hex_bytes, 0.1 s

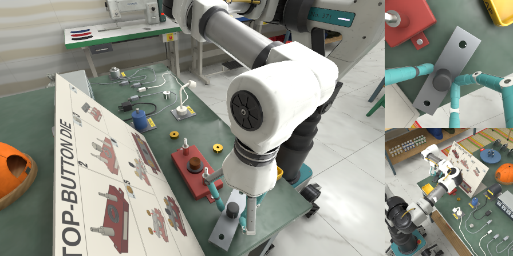R 86 416 192, 0 100 0, 86 0 -52, 28, tips 0 -33 198, 4 13 194, -3 13 194. Base. Camera 444, -1 65 76, 100 2 0

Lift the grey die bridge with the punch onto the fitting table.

806806816800800800EC28006D98678CD89988D73389988D800800800
